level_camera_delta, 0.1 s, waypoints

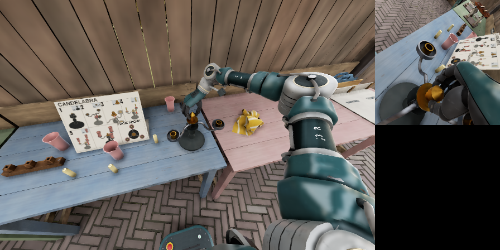R 27 448 479, 1 100 1, -93 2 -37, 25, tips 15 29 124, 22 69 125, 4 67 125, -13 63 122, -28 64 110. Base. Camera 661, 0 74 68, 100 0 0

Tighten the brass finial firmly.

R501500499501587502486t504516495i499490498m500495499r500500500l500501500 B500500499
